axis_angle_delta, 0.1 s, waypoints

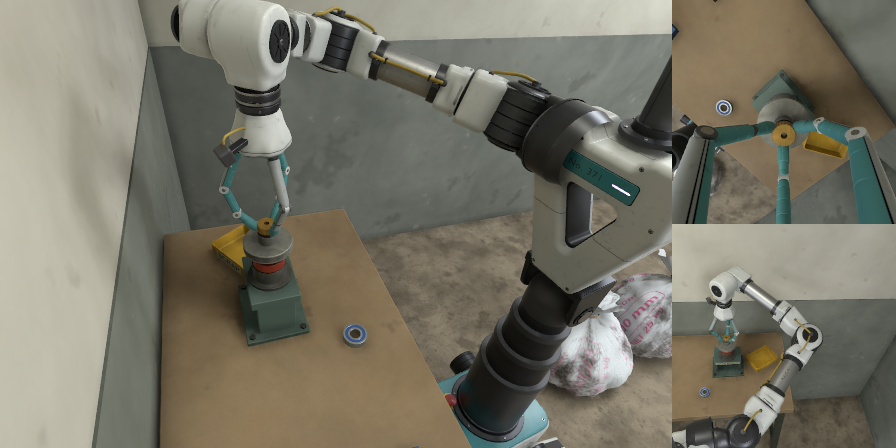R 538 -217 225, 0 0 -100, 20 -98 0, 26, tips 0 -20 199, 17 10 199, -17 9 199. Camera 665 283 648, -35 -69 -63, -91 41 6

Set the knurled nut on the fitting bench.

position: 0.0 0.0 0.1; rotation: 0.00 0.00 1.00 60.8; gripper: 1.2; thumb: 0.0 1.0 -0.3; index: -1.4 -0.8 -0.6; middle: 1.7 -0.8 -0.6
